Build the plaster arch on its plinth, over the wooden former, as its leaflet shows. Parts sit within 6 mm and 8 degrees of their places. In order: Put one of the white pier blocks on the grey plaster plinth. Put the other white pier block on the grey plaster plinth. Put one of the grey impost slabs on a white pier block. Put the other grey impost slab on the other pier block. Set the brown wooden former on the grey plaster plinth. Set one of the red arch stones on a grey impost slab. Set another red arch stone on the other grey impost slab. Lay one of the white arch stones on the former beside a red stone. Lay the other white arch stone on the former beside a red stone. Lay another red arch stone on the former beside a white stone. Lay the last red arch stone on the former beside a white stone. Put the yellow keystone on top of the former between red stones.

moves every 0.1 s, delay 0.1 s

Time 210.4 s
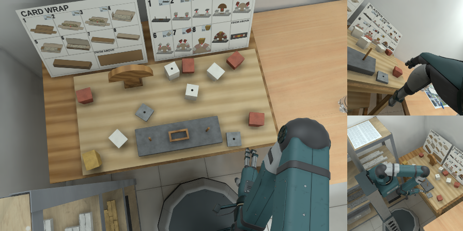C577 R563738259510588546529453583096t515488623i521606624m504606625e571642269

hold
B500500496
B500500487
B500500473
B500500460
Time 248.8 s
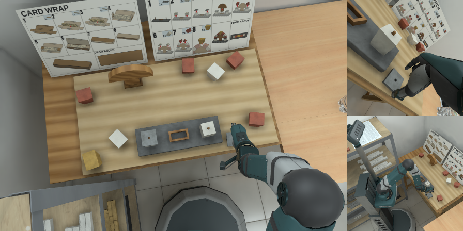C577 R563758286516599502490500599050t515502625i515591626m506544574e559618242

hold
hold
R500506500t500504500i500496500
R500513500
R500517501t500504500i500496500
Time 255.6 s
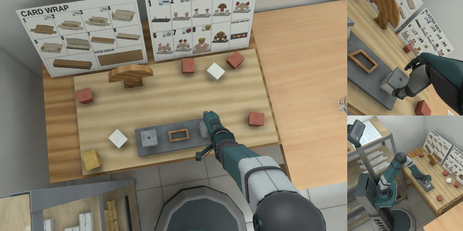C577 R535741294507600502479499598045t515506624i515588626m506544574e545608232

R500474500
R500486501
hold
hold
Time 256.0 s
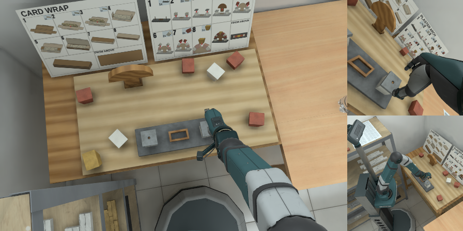C577 R534732294507600502479499598045t515506624i515588626m506544574e546602224

hold
Ri500501500m500500501
Rt500496500i501505500m499501511
Rt500489500i504512500m498509532
Rt500485499i505515499m498537547
Rt500486499i505511499m498559539
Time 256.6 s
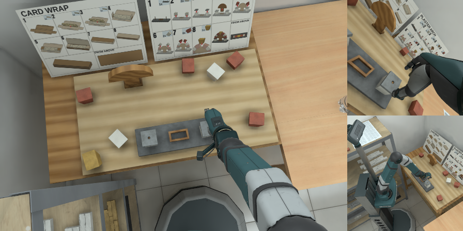C577 R534732294507600502479500598052t515502625i516593626m506544587e546602224

Ri503506499m500554520
Rm501528503
R500499500m500511499
hold
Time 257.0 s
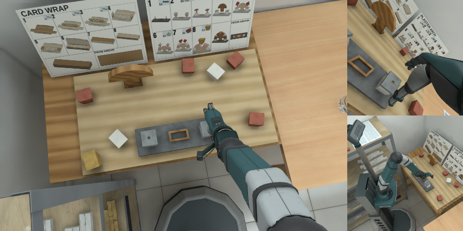C577 R534732294507600502479500598096t515488623i521604625m504603626e546602224

R494499503504499501500t500514501i500488501m500489500
R483497510510498503500t500517502m500488500
R473496517516497505500t500515501i500488500m500488500
R464495522522497508500t500512500i500492499m500488500
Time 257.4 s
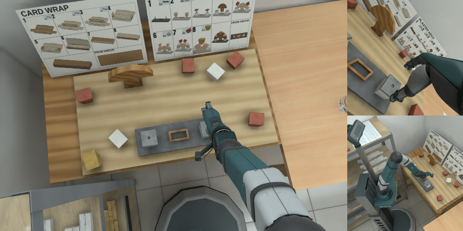C577 R531731296505600509478493597081t515499624i521594626m504596625e545602225

R460495525526497511500t500511500i500490500m500488500
R458495526526497513500t500512500i500489500m500488500
R456495527523497515500t500504500i500489500
R454494529519497516500t500502500i500496500m500495500
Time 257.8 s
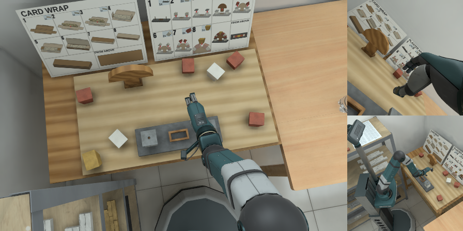C577 R513728310488589545478454586052t515514625i521581626m504581626e536613236

R452494531512497515500t500502500i500496500m500496500
R450493534502497512500
R450491536491497508500i500497500
R451490536481498504500t500511498i500492499m500495499
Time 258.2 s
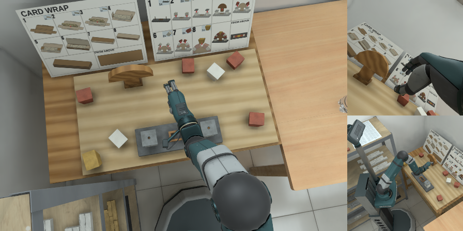C577 R495726322471579554485440579045t515516625i521576626m504577625e529620240

R453490535475499500500t500501500i500500499m500499500
R455489534473500497500i500502500m500501500
R457490532473500495500
R460491531475501494500t500498500
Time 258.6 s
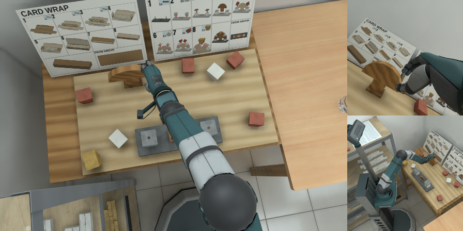C577 R472722337470593521484473595041t515519625i521575625m504575625e522625241

R466495526480501495500
R476502518488500496500
R486505510494500498500
R494503504
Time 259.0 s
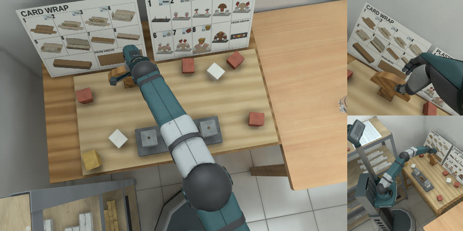C577 R460722346476597498484498599043t515518624i521576625m504576625e517637246

R499501501500500500500
R500500500
hold
R500504500t500506500i500495500m500495500
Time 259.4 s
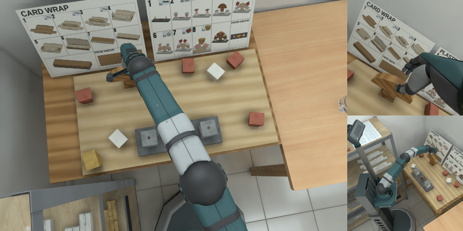C577 R458723347477597496483500599043t515518624i521576625m504576625e516641247

R501512499
R501520499500499499500i500495500m500495500
R501523500t500504500i500495500m500495500
R500520500t500504500i500495500m500495500
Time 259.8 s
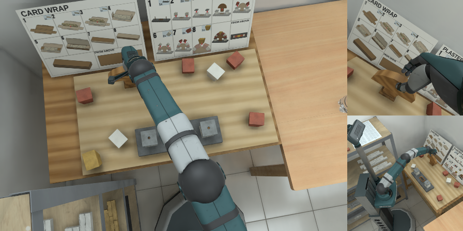C577 R459730346478597496482501598031t515524624i521570625m504570625e516645248

R501515500t500504500i500495500m500495500
R501509499t500504500i500494500m500495500
R500504500t500505500i500495500m500495500
Rt500505500i500494500m500495500
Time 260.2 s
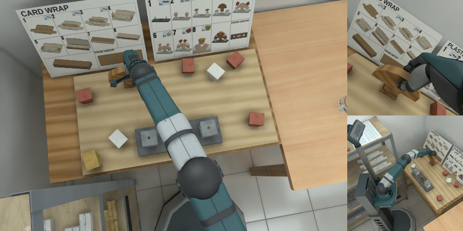C577 R459734346478597496483500598023t515527625i521565626m504565625e515647249

R500500500t500501500i500498500m500499500
Rt500509498i500495498m500498499
Rt501517494i500490496m500496497
Rt502522492i499486495m500493497
R500498500t502521493
R500495500t502521493i499486495
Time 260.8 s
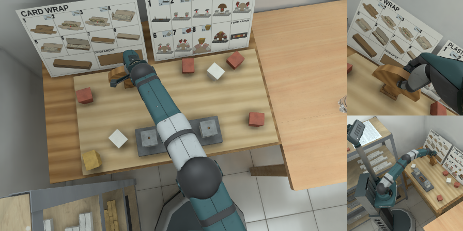C577 R459734346478597496483500598019t515529624i521563625m504563625e515647249

R500490500m501492497
R501485500
R501481500
R500480499
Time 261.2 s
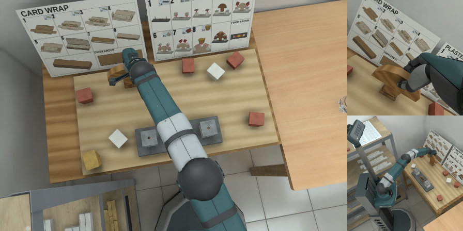C577 R459730347478597496483500598019t515529624i521562625m504563625e516645249

R502480496501500501500
R507482488504500502500
R513485477508500504500
R520492464513500506500
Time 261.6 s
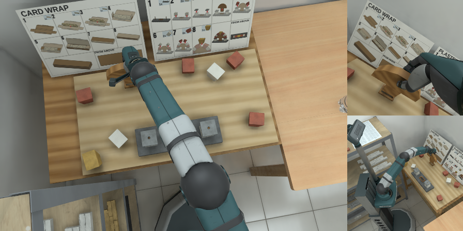C577 R461723344476597500483496598019t515529624i521562625m505563625e517637246

R524497455514500506500
R527500450
R527501451498500499500
R524500456490500494500
